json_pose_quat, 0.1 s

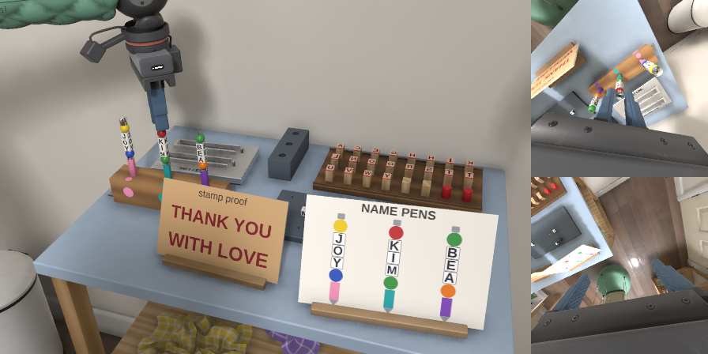R 717 -255 328, 0 0 -100, 0 -100 0, 110. L 727 385 168, 0 -1 -100, 59 81 -1, 20. Camera 154 -184 553, 71 46 -54, 52 -85 -3
{"right": {"position": [0.717, -0.255, 0.328], "rotation": [0.001, 1.000, 0.000, -0.001], "gripper": 0.110}, "left": {"position": [0.727, 0.385, 0.168], "rotation": [0.000, 0.312, 0.950, -0.003], "gripper": 0.020}}

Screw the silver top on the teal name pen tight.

{"right": {"rotation": [0.000, 1.000, 0.000, -0.001]}, "left": {"rotation": [-0.002, 0.083, 0.997, 0.000]}}
